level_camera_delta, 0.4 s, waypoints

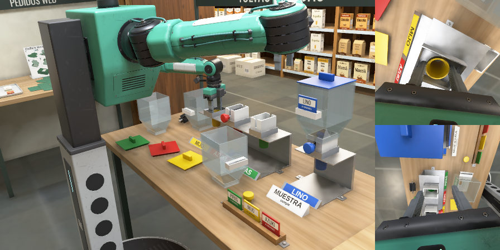R 302 271 1195, 0 100 1, -72 0 -70, 60. L 88 558 1597, 0 100 1, 68 -1 73, 48. Base. Camera 710, -3 36 93, 100 8 0

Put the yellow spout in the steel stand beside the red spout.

R500500500500500500500 L500502501500500500515 B500500500
